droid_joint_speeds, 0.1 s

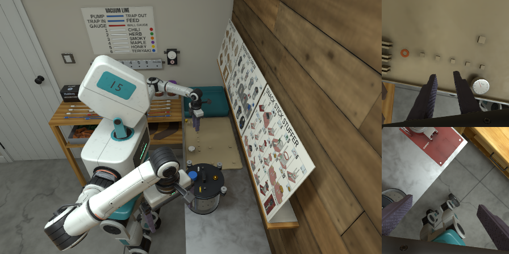R joints 162 50 -126 88 -49 115 -101, 359 -338 1295, 0 0 -100, -72 -70 0, 128. L joints 85 94 -84 115 -89 91 -128, 335 464 969, 0 -1 -100, 52 -85 1, 33. Torso joints 395. Base. Camera 481 -702 1997, -11 75 -66, 99 15 -1

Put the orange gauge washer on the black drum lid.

[0.00, -0.08, 0.02, -0.15, 0.03, 0.08, -0.05, 0.00, -0.01, 0.18, -0.23, -0.57, -0.04, -0.23, -0.75, 0.75, -0.039, 0.000, 0.000, 0.00]
